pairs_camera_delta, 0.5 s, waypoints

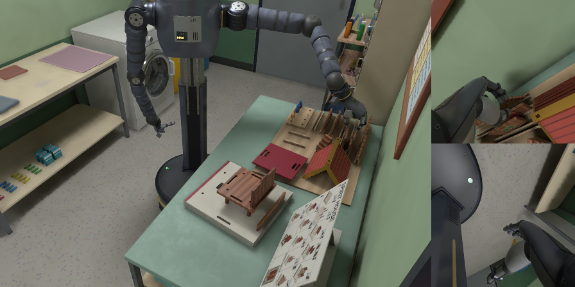R -309 -107 2162, 67 -8 74, -66 39 64, 96, tips 15 -12 123, 21 106 124, 4 106 125, -13 107 122, -28 104 102. L 583 -72 1414, 7 75 66, -91 -22 35, 18, tips 15 -30 125, 24 -63 125, 7 -63 125, -10 -40 66, -21 -39 60. Base. Camera 1821, 1 -78 -62

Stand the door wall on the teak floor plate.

R: position x=+0 y=+0 z=+0 | L: position x=-3 y=+1 z=-3 rotation rx=+0.1 ry=+0.0 rz=-0.2 grip=+1 thumb thumb_x=+0 thumb_y=+0 thumb_z=+0 index index_x=+0 index_y=+0 index_z=+0 middle middle_x=+0 middle_y=+0 middle_z=-1 ring ring_x=+0 ring_y=+0 ring_z=+0 little little_x=+0 little_y=+0 little_z=+0 | base forward=+0 left=+0 turn_left=+2.0
